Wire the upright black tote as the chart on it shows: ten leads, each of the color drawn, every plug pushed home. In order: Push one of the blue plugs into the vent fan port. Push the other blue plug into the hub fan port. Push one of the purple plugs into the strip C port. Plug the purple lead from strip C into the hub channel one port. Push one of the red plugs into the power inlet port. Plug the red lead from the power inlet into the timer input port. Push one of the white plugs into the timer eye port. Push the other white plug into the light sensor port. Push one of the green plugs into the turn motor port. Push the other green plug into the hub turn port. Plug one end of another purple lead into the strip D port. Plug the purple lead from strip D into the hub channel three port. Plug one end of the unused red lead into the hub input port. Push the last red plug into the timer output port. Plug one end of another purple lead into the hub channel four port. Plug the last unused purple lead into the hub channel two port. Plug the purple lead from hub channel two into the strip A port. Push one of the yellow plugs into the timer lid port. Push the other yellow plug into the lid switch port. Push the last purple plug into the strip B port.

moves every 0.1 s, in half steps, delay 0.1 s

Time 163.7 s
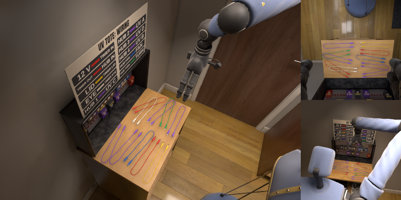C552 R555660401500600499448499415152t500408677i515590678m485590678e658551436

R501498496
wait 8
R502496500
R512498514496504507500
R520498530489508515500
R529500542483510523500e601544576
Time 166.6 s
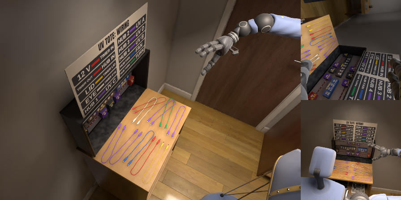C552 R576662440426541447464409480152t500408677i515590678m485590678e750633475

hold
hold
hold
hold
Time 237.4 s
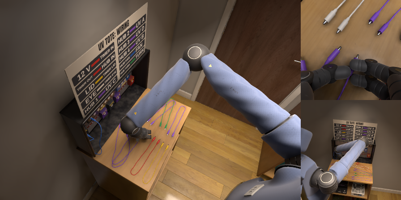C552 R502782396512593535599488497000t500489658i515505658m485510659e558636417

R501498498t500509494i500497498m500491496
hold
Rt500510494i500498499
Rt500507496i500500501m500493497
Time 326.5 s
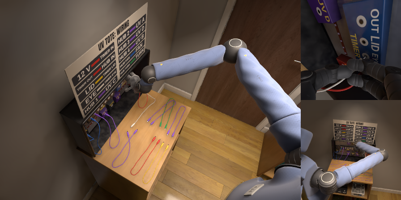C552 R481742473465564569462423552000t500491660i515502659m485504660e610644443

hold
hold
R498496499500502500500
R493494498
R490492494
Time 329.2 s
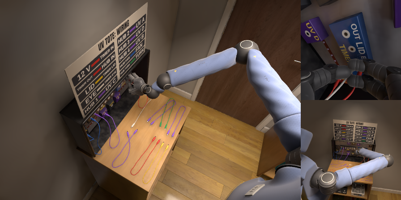C552 R478738469443547567489414550000t500488658i515506658m485505655e626648446

R514492488t500494500i500508501m500517505
R527486477m500506501e521492503
R538478464t500501500m500499500e530490503
R552468452494494491500m500497500e546482503
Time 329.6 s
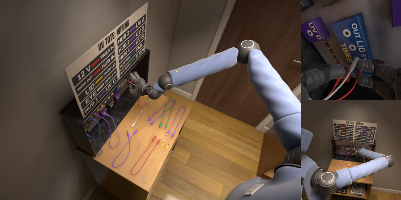C552 R480737467442546567489414550021t500478658i515519660m485523660e629647447

R560462444483486482500
R558464442472474470500e573494504
R552474444463466460500e566518500
R545490450458460457500e544526501
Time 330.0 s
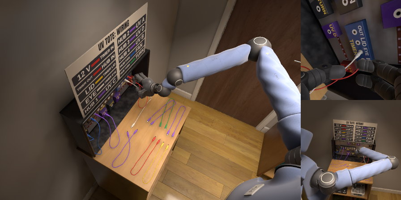C552 R491731458442556559478419555019t500479658i515520660m485520660e642643447

R537502452454458458500e516508500
R531512449453454460500
R525516444452452463500
R521524445455456468500e450490498
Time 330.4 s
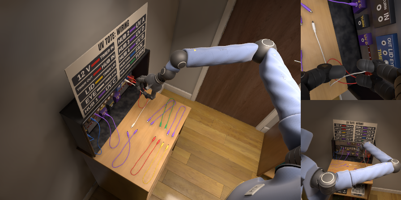C552 R501732445452586515436454561019t500479658i515520660m485520660e647645448

R520524450460462473500e451486500
R518522456468470481500e456496499
R514518466478480487500e469508501
R507506480488490493500e480506501
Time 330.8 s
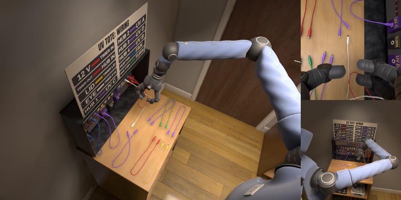C552 R506738434470593479414483549019t500479658i515520660m485520660e639643447

Re490502500
hold
hold
hold
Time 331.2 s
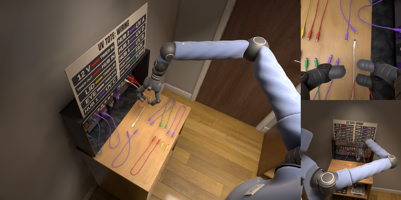C552 R507739431474593473412488546019t500479658i515520660m485520660e637643447

hold
R491518488500498500500
R481542480500494500500
R470566470500488500500
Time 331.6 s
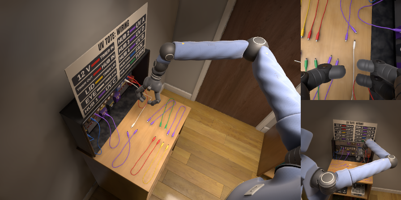C552 R506740431474593473411488545019t500479658i515520660m485520660e636644447

R462580464502482500500
R457592459502478500500e426544492
R454596456500478500500e424546486
R457592459500482502500e429548487
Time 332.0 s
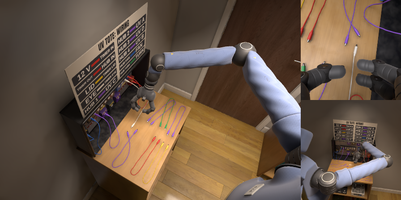C552 R499758424478593470406489533019t500479658i515520660m485520660e623652446

R464580464502488501500e443544485
R472560472e458536488
R483540480
R491518488500500502500
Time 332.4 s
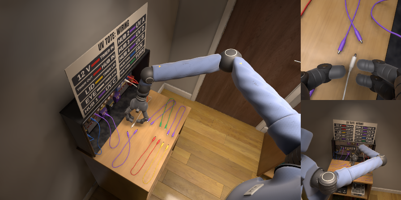C552 R491776417482593468404489524019t500479658i515520660m485520660e610660443

hold
hold
hold
R501498498
R502502500
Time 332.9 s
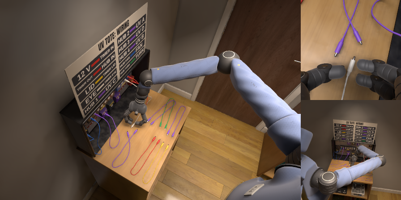C552 R489778415481593468404488524019t500479658i515520660m485520660e609662442

R504506501500498500500
R504506501
R502506500500498500500
R500508498
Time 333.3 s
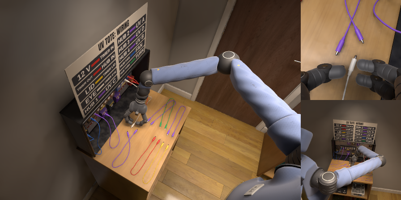C552 R490780416481593468403488523019t500479658i515520660m485520660e609663442

R500508498
R500508498
R500506498
R500506498
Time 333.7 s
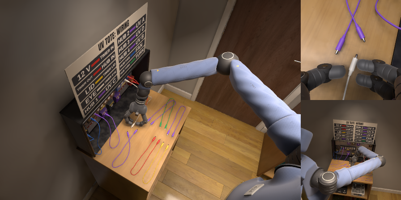C552 R490782416481593467403488522019t500479658i515520660m485520660e609664442

R501496498
hold
hold
hold
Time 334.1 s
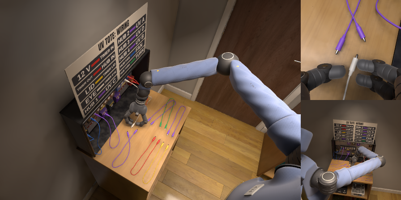C552 R490782416481593468403488522019t500479658i515520660m485520660e609665442

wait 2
Rt500504500i500495500m500495500
hold
Ri500495500m500495500
Rt500503500i500495500m500495500
Rt500503500i500495500m500495500
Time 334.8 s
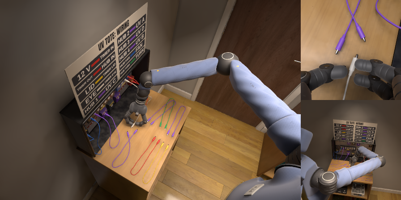C552 R490782416481593467403488523011t500483658i515515660m485516660e609665442

Rt500503500i500495500m500495500
Rt500504500i500495500m500495500
Rt500504500i500495500m500495500
Rt500501499i500499499m500499499
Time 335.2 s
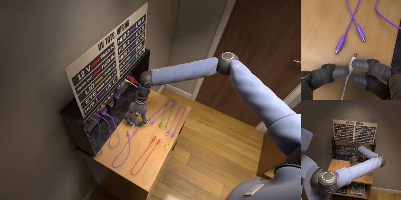C552 R490782416481593467403488522002t500486659i515510660m485510660e609664442

R500500498t500503497i500498498m500497498
Rt500507494i500496496m500494496
Rt500505497i500497498m500496498
Rt500506497m500495498
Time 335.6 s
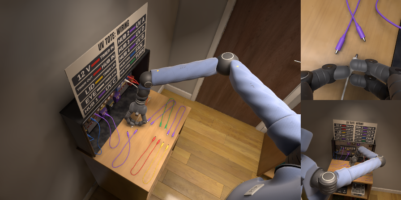C552 R490782416481593467403488522000t500487658i515506658m485509659e609665442

Rt500506496i500499500m500494497
Rt500507495i500498499m500493496
hold
Rt500509495i500497499m500491496
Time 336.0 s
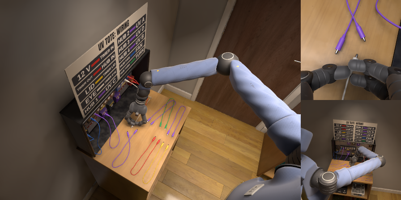C552 R490782416481593468403488523000t500488658i515504657m485510659e609665442

R499496496
R501490496
R501482496i500498499m500489495
R500470498t500505498i500499501m500496499
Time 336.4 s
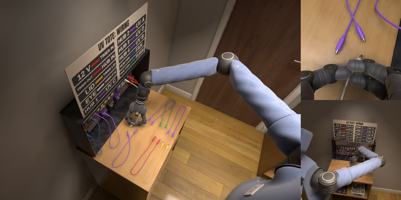C552 R490782416481593467403488523000t500490657i515503656m485506658e609664442

R500460498t500502499i500501502m500498500
R501454496t500503499
R501456496i500500501
R499472496i500499500
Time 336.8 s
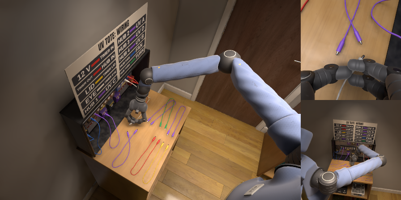C552 R490774416481593468403488523000t500490658i515504658m485506659e610661443

R500488498m500497499
hold
hold
R499476496501498504500
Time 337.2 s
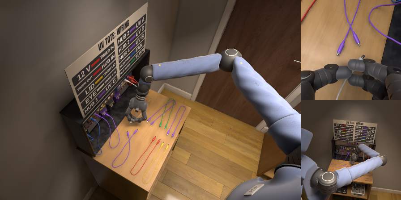C552 R490771416481593467403488523000t500490658i515503658m485506659e611659443

R501450498504496509500e526474506
R504430501508488525500t500504498
R510422506514480538500i500498500m500497499
R516426523519474551500t500505497m500496498
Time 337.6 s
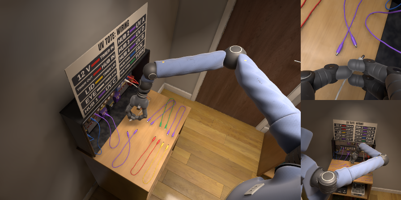C552 R490762416474592469404479518000t500490658i515503658m485506659e618655445

R517432537523474560500t500506496i500497499m500495498
R522446546528476563500t500507495i500496498m500494497e658522504
R522454548532480564500t500508495i500495498m500493497e655530494
R520460549537486565500t500509494i500495497m500492496e651544485
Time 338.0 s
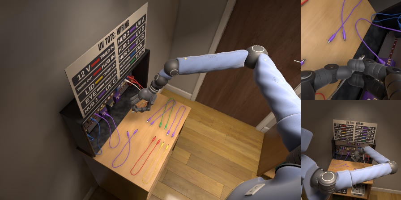C552 R493748424445580477419442494000t500491658i515503658m485505659e647656447

R522462548541492564500
R522464546545500563500t500510494i500495497
R519466545547506563500
R519468543547514556500e571564472
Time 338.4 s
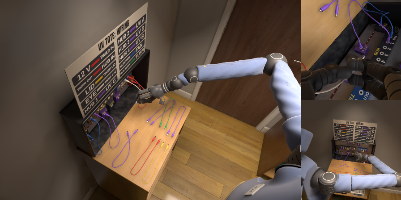C552 R497739435416553493452419467000t500491658i515502658m485505659e674665444

R516472541548522552500m500492496e546564476
R514472538547532548500e518574481
R515472537544540543500
R514470538540546537500
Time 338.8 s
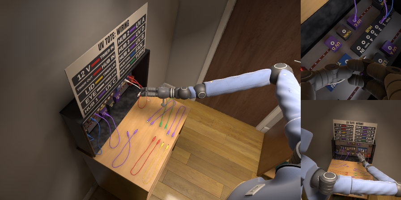C552 R500731445403518518475421444000t500491659i515502658m485505659e684677439

R512468538539552532500
R512468540535560524500
R511466543527566518500e392612481
R507468546517570512500m500492496e371608479
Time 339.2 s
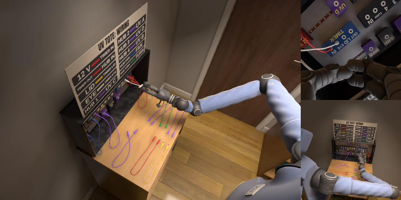C552 R503724455415490551468433433000t500491659i515502658m485505659e676695436

R499468546508566506500e365602472
R493472547502562501500i500495498e368612457
R489478546495556497500t500507495i500497499m500494497e375600453
R484486543491546496500t500505497i500499500m500496499e389594445
